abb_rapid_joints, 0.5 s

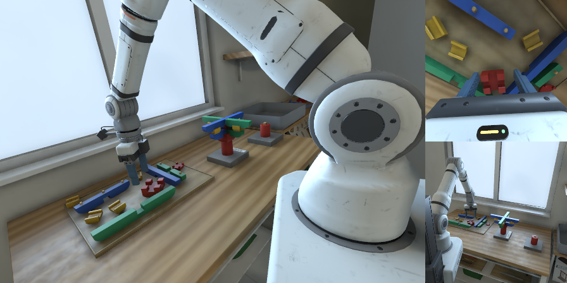R joints 12 41 101 0 38 -31, 596 -117 76, 0 0 -100, 32 -95 0, 72. Torso joints 481. Base. Camera 150 319 371, 36 -87 -35, -93 -35 -11
MoveAbsJ [12.2,40.9,101.3,-0.2,37.6,-31.0], vmax, fine, tool0;
g_MoveTo 72.0;
Set_torso [480.9];
Set_base [0.0,0.0,0.0];

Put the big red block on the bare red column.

MoveAbsJ [13.4,37.6,108.5,-0.2,33.8,-32.6], vmax, fine, tool0;
